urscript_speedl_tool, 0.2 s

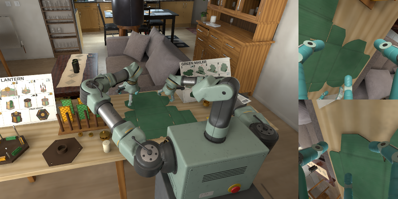R 139 736 1165, -6 80 60, -48 51 -72, 84, tips 0 -50 146, 44 25 146, -43 25 146. L -121 641 985, -19 91 36, -91 -31 29, 100, tips 0 60 146, 49 -28 146, -49 -28 146. Base. Camera 1605, 1 56 83, 100 -1 0

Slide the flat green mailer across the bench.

speedl(in_tool([-0.001, 0.000, 0.002, 0.00, 0.00, 0.00]), a=5) # right
rq_move(103) # right
set_thumb([0.000, 0.000, 0.000]) # right
set_index([0.000, 0.000, 0.000]) # right
set_middle([0.000, 0.000, 0.000]) # right
speedl(in_tool([-0.085, 0.025, 0.087, -0.11, -0.21, 0.47]), a=5) # left
rq_move(88) # left
set_thumb([0.000, -0.007, 0.000]) # left
set_index([-0.005, 0.003, 0.000]) # left
set_middle([0.013, 0.005, 0.000]) # left
set_base([0.000, 0.000, 0.00])
